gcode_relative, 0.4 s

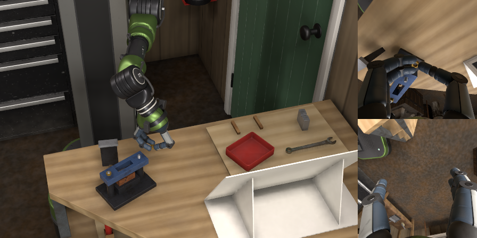R 661 -198 184, 0 0 -100, 100 0 0, 126, tips 0 -75 146, 12 74 147, -12 74 147. L 505 280 101, -1 0 -100, 36 93 -1, 2, tips 0 10 129, 12 -10 131, -12 -9 131. Base. Camera 1667 448 1285, -74 -6 -67, -8 100 0

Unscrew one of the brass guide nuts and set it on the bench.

T1 G91 G1 X-0.4 Y0.1 Z0.2
T2 G91 G1 X-13.7 Y13.0 Z-65.9 A0.0 B0.1 C-13.9 S0.3
